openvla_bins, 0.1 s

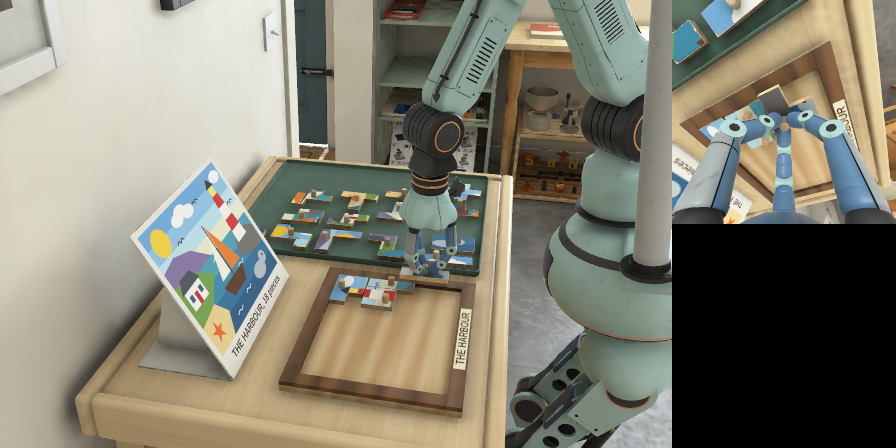R 154 72 1226, 1 87 49, 33 45 -83, 7, tips 0 -11 146, 10 6 146, -10 6 147. Base. Camera 729, -1 -88 -48

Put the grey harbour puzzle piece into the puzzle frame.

127 133 127 128 128 128 0 128 128 128 129 129 129 127 128 129 128 128 128
